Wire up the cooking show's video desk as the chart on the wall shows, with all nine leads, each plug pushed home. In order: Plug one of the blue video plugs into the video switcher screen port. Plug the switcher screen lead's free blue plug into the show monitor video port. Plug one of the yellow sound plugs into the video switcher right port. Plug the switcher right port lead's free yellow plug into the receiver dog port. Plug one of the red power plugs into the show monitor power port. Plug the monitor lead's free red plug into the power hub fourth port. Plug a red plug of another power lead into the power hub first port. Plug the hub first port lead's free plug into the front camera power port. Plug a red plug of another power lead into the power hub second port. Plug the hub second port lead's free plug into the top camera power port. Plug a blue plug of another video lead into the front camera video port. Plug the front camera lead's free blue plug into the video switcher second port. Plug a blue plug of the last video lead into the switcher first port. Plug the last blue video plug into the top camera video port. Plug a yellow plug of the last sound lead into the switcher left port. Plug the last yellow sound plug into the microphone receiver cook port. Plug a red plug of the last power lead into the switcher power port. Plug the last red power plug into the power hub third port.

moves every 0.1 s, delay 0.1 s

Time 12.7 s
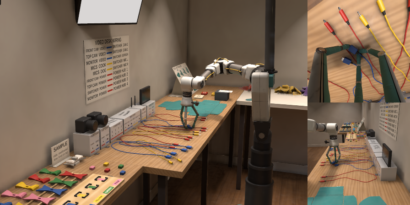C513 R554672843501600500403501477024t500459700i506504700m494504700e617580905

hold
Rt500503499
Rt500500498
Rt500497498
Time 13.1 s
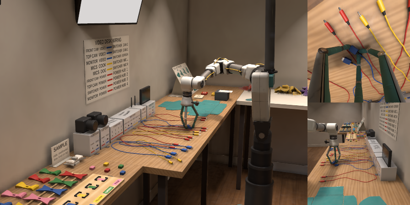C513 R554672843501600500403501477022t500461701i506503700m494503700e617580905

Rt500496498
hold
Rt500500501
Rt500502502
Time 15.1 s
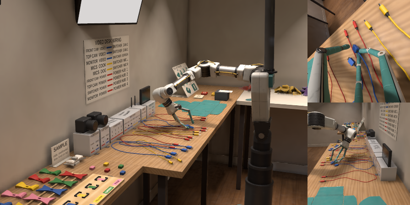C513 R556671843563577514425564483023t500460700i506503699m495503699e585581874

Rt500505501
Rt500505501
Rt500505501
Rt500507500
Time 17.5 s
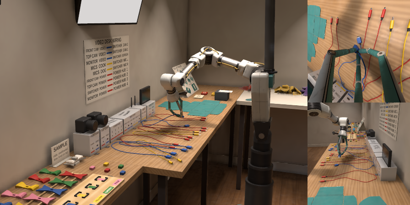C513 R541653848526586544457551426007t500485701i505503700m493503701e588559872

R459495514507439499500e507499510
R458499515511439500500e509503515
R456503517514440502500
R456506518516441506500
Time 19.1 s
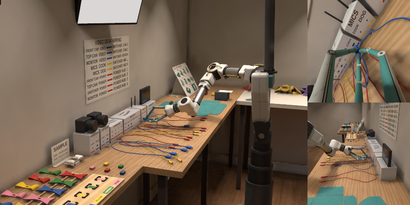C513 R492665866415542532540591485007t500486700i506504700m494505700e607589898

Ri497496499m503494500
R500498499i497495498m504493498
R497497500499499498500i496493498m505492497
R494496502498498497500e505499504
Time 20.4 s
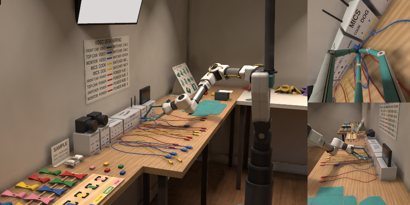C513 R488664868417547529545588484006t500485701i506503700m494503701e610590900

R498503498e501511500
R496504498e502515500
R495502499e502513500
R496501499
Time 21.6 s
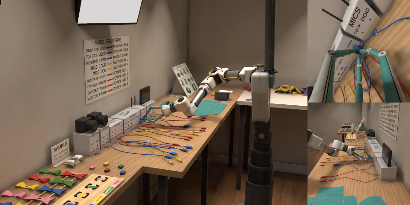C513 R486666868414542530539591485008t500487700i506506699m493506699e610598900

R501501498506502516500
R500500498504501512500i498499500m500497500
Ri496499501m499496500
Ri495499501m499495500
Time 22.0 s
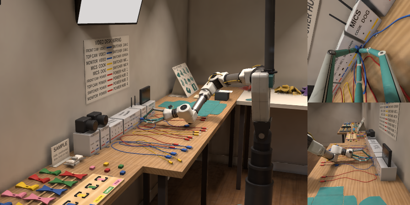C513 R486666868410527534525596490007t500485701i507504699m495505699e610606898

Rt500504499i496496500m500494500
Ri498493499m502495499
Ri500491498
Rt500503499i500497498m502499499
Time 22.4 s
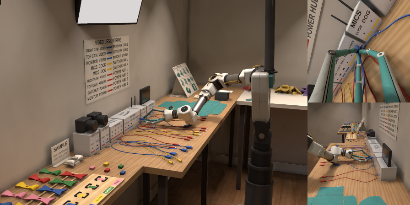C513 R487666867409524534523597491006t500487700i504506701m493504701e610607898

Rt500506498i492492496m510494496
Rt500509497m509494496
Rt500511497i492492497m508493497
Ri493492497m507493497
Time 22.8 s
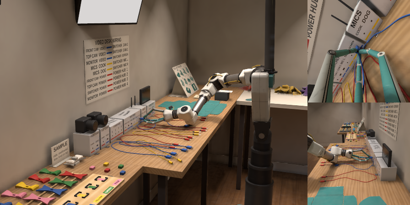C513 R486666867409524534522597491005t500487700i504505700m495505700e610607898

Rt500511497i495494498
Ri495493497m505493497
hold
Rt500501500
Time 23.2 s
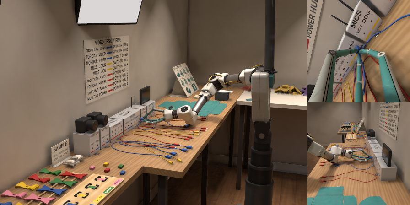C513 R486666867409524534522597491005t500488700i504506700m495506700e610607898

Rt500502499
Rt500504499i496494498
Rt500508497
Rt500511496
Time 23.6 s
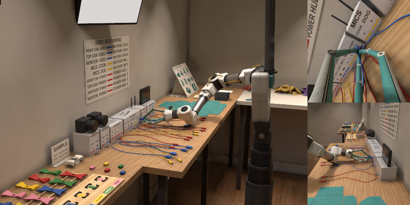C513 R486666867409524534522597491005t500486700i504505700m495504700e610607898

hold
hold
R499499501t500509498
R499500502t500507500
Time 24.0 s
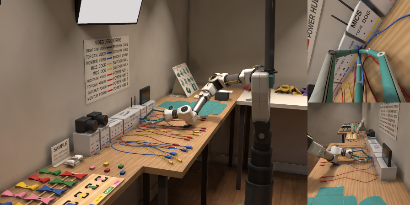C513 R486666867409524534522597491003t500490698i504505700m495505700e610607898

R498500503t500506501
R496500503t500504501
R494500503t500502501
R493500504t500501500
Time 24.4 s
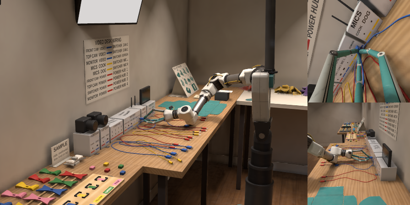C513 R487666868409524534522597491003t500491700i505505700m495505700e611607898

hold
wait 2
R493500504
R491500504
R490500505
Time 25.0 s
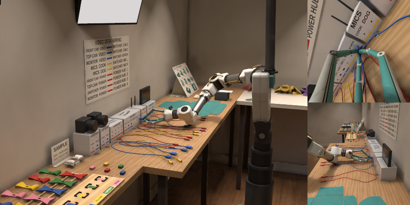C513 R486666868409524534522597491001t500491700i504504700m495503699e611607898

R489499505t500497499
R491499505t500496499i496495498m505495498
R491498506t500495499
R491496506t500496501
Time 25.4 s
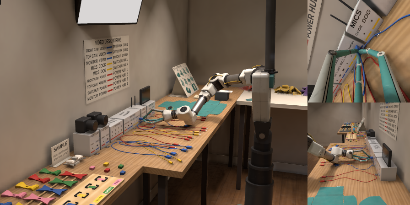C513 R485667868409524533522597491001t500489699i504503699m495502699e610607897

Rt500497502m505496498
R493496505t500498504
R495496504
R497498503t500499502
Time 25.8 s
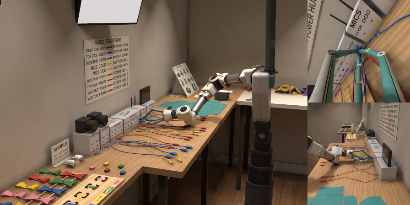C513 R485666868409524533522597491001t500490699i504504699m495503699e610607897

R498499502
Rt500496501m506494497
Rt500495502
R498498502i496495498m507495497
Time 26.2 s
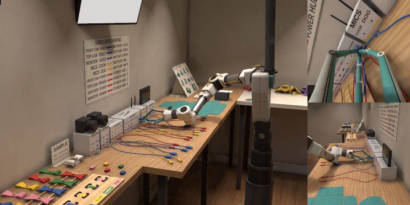C513 R485666868409524534522597491001t500489699i504503699m495503699e610607897

Rt500495502
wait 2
Rt500484500i513508499m487508499
Rt500487498i510506497m490506497
Rt500488498i512507499m490506498
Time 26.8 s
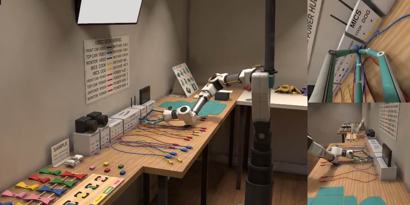C513 R485666868409524534522597491006t500485699i505504699m494503698e610608897

Rt500483500i507504501m492505501
Rt500483501i503502502m496502502
Rt500490501i500500501m499501502
Ri499499501
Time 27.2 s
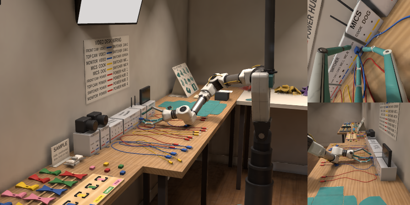C513 R485666869409524534522597491042t500461699i518511699m481511698e610607897

Rm501499501
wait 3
R506489496499502497500e500489503
R513479494497505492500e501481506
R520466490491512483500e497470505
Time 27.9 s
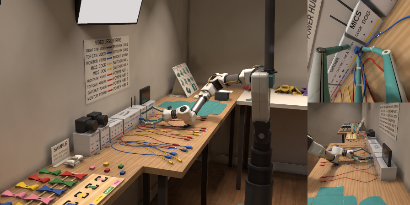C513 R485666869409525534523597490041t500460699i517510700m482510699e610607898

R526461487486519474500e488462498
R529460484481527468500
R533466482476534465500
R538473483473542467500
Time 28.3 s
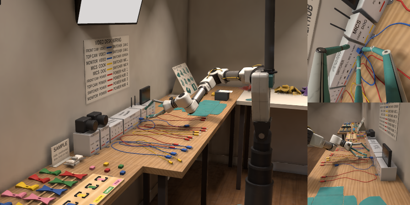C513 R493656867425549544540587472041t500460699i517510700m482510699e607596898

R541480484470548472500
R543486486470552478500e475488476
R543492489471555485500e485481485
R544496492472558491500e496480496
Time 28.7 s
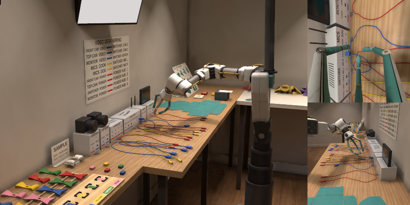C513 R508651863470582549539557428041t500460699i517510700m482510699e597587889

R545499494474559496500e508478508
R547503495476561500500e521487520
R548506496479561504500e531498529
R549510495482562507500e540508535
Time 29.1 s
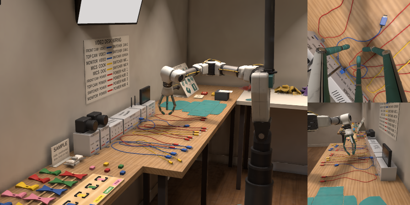C513 R524652860502595530485530406041t500460699i517510700m482510699e599581891

R550513495485562508500e548514538
R548517494488561509500e550517536
R545521494491557509500
R537525493494548507500e543524525
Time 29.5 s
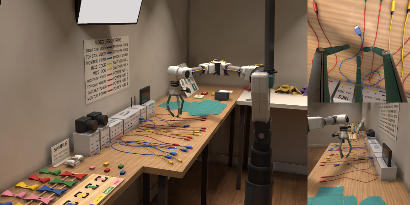C513 R540657858506600508426510434041t500460699i517510700m482510699e613584902

R526526494496534505500
R515523495498521503500
R507515497
R503507498500504500500
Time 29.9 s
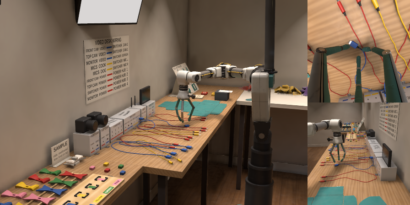C513 R549665856501600501404501472041t500460699i517510700m482510699e624590909

hold
R501499499
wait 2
R501503498
R501507497
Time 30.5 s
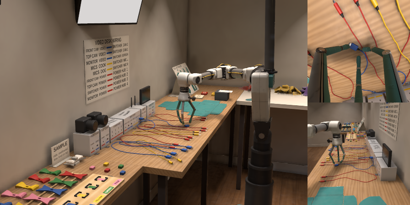C513 R550667856501600500403501476041t500460699i517510700m482510699e624592909

R501510497
R500509498
R501507499
R501505499
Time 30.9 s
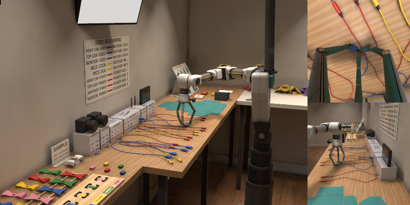C513 R550670855501600500403501476041t500460699i517510700m482510699e624593909

R502504499
R502503499
hold
Rt500501501
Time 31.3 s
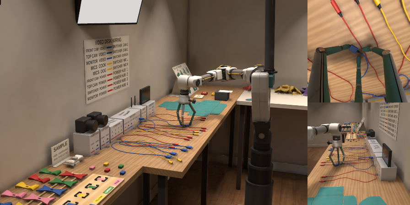C513 R551672856501600500403501475041t500460699i517510700m482510699e624594909

R501500499
Rt500502501
hold
Rt500503500
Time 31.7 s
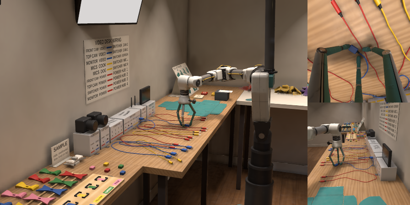C513 R551672856501600501403501475041t500459700i517510700m482510699e624594909

hold
Rt500502498i496497501m504498501
hold
Ri495497501m505498501
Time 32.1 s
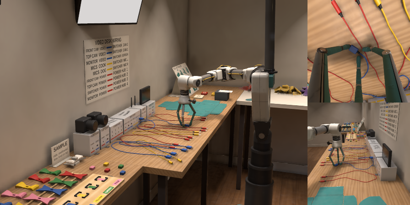C513 R551672856501600501403501475039t500461700i516510700m483509700e624594909

Rt500499500i494496499m506497500
Rt500498501i493496499m506496499
Rt500499502i494497499m506496499
hold
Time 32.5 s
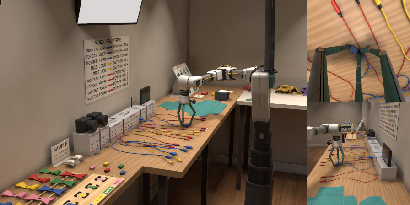C513 R551672856501600500403501475028t500460699i509505700m490506700e624594909

Rt500502502
Rt500502501
Rt500503500
Rt500502498
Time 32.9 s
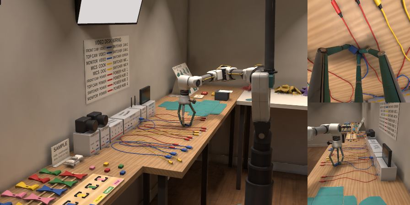C513 R551672856501600500403501475024t500459701i506504700m494503700e624594909

Rt500499498
Rt500497498
hold
Rt500501500
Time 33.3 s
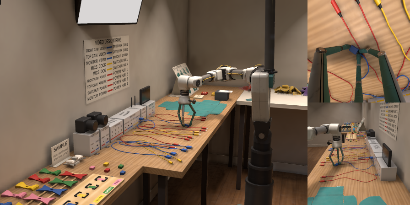C513 R551672856501600500403501475024t500459699i506503700m494503700e624594909

hold
R500499499500501497500
R498499498503502488500
R495499498506502476500t500500501
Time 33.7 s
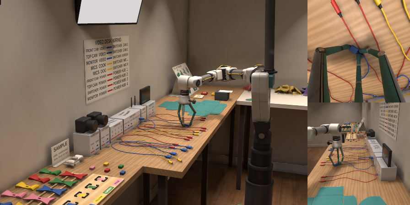C513 R551672856501600500403501476024t500460699i506504700m494503700e624594909

R494499497508502466500e432492456
R494500496509502459500e424484443
R496502497509502458500e424479433
R498502497509501462500e432480430
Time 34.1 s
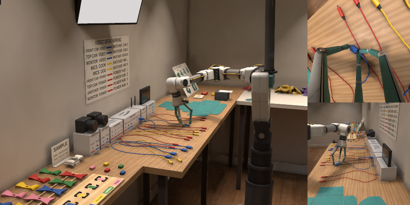C513 R551672856533594507408533479023t500460700i505504699m494503700e606591897

R499500498507501475500
R500498499504500487500
hold
hold
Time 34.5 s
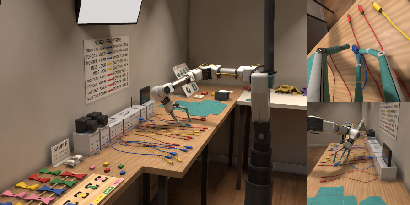C513 R552672855562577513425564484023t500460700i506503700m494503700e589587879

hold
hold
Rt500505500
Rt500504502
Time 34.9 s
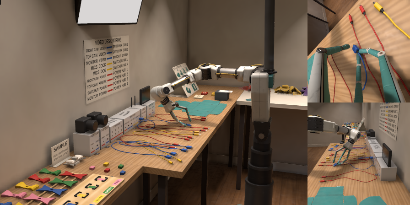C513 R552671856563576513425564484023t500460700i506503700m494503700e588587879

Rt500505501
Rt500507501
Rt500508500
Rt500508500
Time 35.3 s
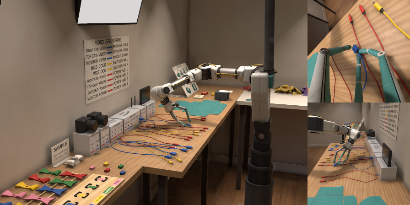C513 R552671856563577513425564484019t500467701i506503700m494503700e588586879

Rt500508499
Rt500508499
Rt500508499
Rt500507500
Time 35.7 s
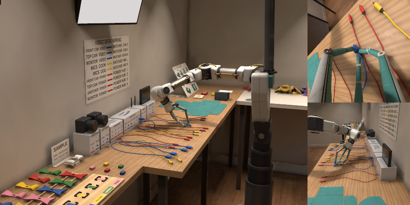C513 R552671856563577513425564484011t500478700i506503700m494503700e588587878

Rt500507499
Rt500508499m501500500
Rt500508498i499498499m502499499
Ri498497499m503497499
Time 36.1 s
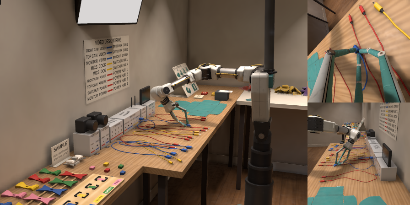C513 R552671856563577513425564484008t500485700i506504700m493505700e588587878

Rt500505499i497495498m504495497
Ri496494498m505493497
R501493499500499501500i495493497m505492497e500493500
R500483500500498502500e500481500
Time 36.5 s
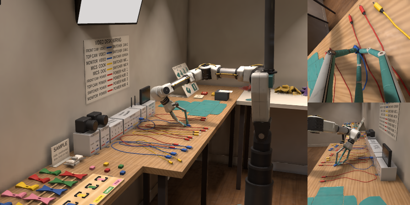C513 R552671856563577513425564484007t500485700i507504700m494504700e588587878

R498469504499488504500e502458499
R496455512497472509500e509434502
R494452523495457511500e518433510
R493458533494447510500e528446520
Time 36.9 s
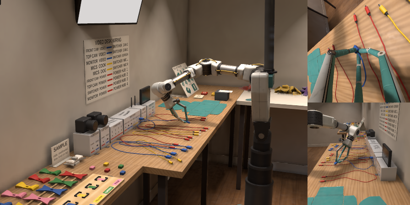C513 R551664858558579519425561474007t500485701i506503700m494504700e589575879

R491471541495442507500e532467527
R488480548497439503500
R485486552500438500500
R485491555504438499500
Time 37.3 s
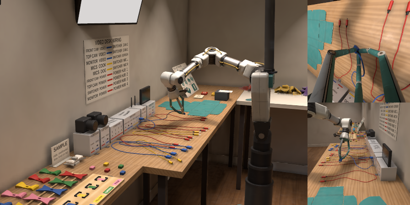C513 R546653872530586542450551431007t500485701i506503700m494504700e599560886

R484496558507439499500
R483499560510439500500e556517545
R482502561513440502500e566533549
R481506561516441505500e577547551
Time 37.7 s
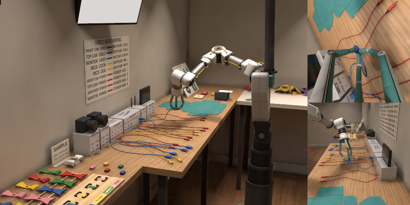C513 R538652892496583556505556417007t500485701i506503700m494504700e614561899

R479510560519442510500
R477514560521444516500e594562538
R476518555521448520500
R477524548519456522500
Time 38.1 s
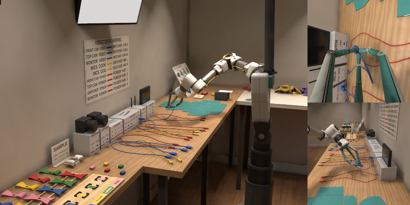C513 R528654912453571553545571446007t500485701i506503700m494504700e639576914

R479528538516464521500
R483531525511475516500
R489528514507485510500
R494519506
